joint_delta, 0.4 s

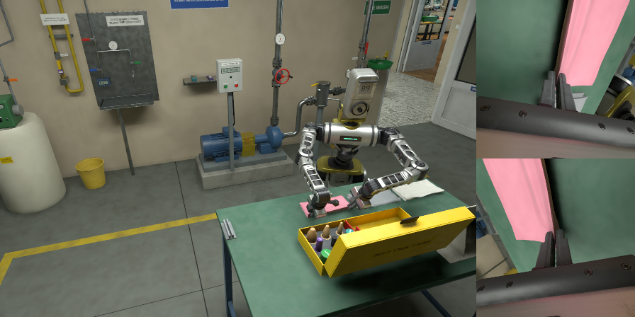R joints 87 10 -100 32 -79 110 -94, 522 -197 27, -46 -12 -88, 79 40 -47, 5. L joints 80 19 -87 77 -71 85 -6, 425 1 26, -37 -31 -88, -79 -39 47, 5. Torso joints 366. Base. Camera 1784 -320 1037, -85 -17 -49, -19 98 -2

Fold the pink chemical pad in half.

R501495501490501504498525 L503501502503502502503525 B500500500
